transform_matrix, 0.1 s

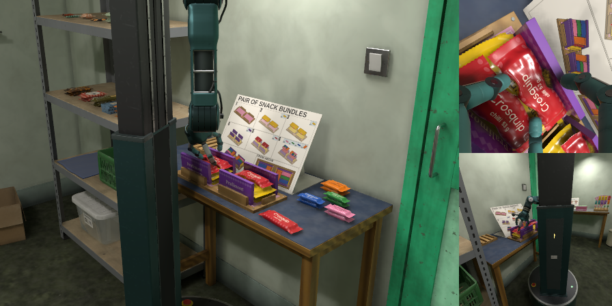R -9 286 87, 24 42 -87, 97 -5 25, 71, tips 0 -44 152, 38 22 153, -38 22 152. Base. Camera 614 -1328 730, -30 89 -34, 95 32 1
matrix: -0.057 0.968 0.244 -0.009 0.906 -0.052 0.419 0.286 0.419 0.245 -0.874 0.087; gripper: 0.071; thumb: 0.000 -0.044 0.152; index: 0.038 0.022 0.153; middle: -0.038 0.022 0.152
base: 0.000 0.000 0.000

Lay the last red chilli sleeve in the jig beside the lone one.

matrix: -0.049 0.973 0.226 -0.010 0.920 -0.044 0.389 0.284 0.388 0.227 -0.893 0.102; gripper: 0.078; thumb: 0.000 -0.049 0.152; index: 0.043 0.024 0.153; middle: -0.043 0.024 0.152
